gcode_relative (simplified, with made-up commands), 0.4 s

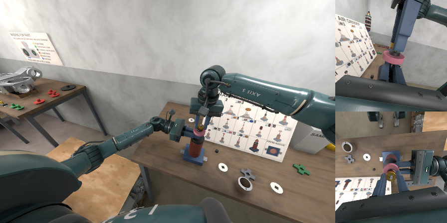R 477 7 225, 0 0 -100, -14 99 0, 26. L 476 8 167, -2 -100 0, -100 2 0, 11. Base. Camera 111 28 558, 75 26 -61, 33 -95 0

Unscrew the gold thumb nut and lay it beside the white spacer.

T1 G91 G1 X-0.2 Y-0.2 Z0.7 A0.2 B-0.1 C33.7 S41.5
T2 G91 G1 X0.0 Y0.0 Z0.0 A0.0 B0.0 C0.0 S0.0
